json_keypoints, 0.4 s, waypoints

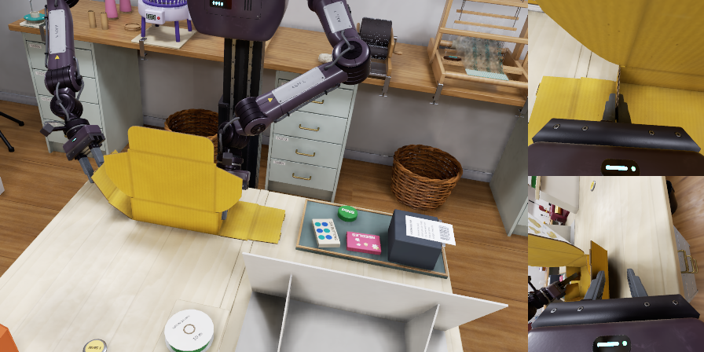R 515 -272 73, 53 60 -60, 0 -71 -71, 40. L 550 73 32, 56 0 -83, 0 -100 0, 2. Base. Camera 1446 262 804, -81 -8 -57, -15 99 8
{"right": {"points": [451.0, -343.5, 144.9, 515.1, -250.6, 94.4, 515.0, -292.7, 52.1]}, "left": {"points": [482.9, 72.4, 131.3, 550.5, 61.7, 32.2, 550.4, 83.7, 32.2]}, "base": [0.0, 0.0, 0.000]}

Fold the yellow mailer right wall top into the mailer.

{"right": {"points": [452.6, -271.6, 147.8, 517.0, -179.2, 96.8, 516.7, -221.5, 54.6]}, "left": {"points": [485.2, 73.8, 122.1, 548.9, 63.5, 20.4, 549.0, 83.5, 20.5]}}
